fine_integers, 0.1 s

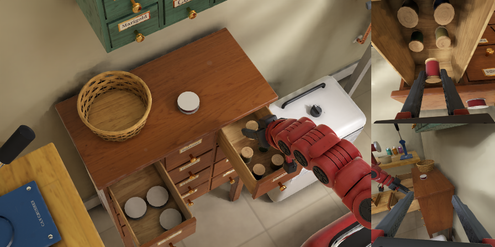R 587 -26 998, 23 93 -29, 93 -30 -20, 80. L 489 323 779, 58 -1 -81, 0 100 -1, 30. Camera 67 774 1932, 40 -24 -89, -49 -87 1
58724,-2555,99845,-17150,-10691,-10745,8000,48935,32277,77908,12,25215,-94,3050

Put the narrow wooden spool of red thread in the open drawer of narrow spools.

58716,-2555,99848,-17134,-10696,-10740,8000,51358,32262,74928,19,25477,-14,32
